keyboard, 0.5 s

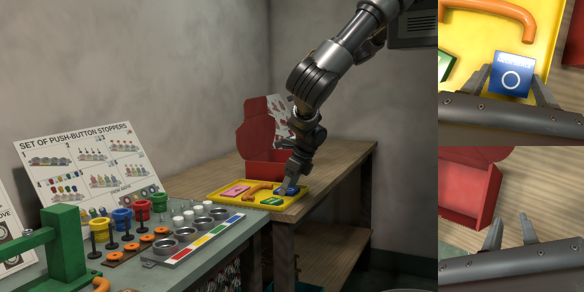R 328 285 1737, -35 93 -9, 1 10 99, 30. L 208 401 1323, -35 91 21, 52 0 86, 74. Base. Camera 1160, -1 18 98, 100 5 0

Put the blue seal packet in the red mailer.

L> x8
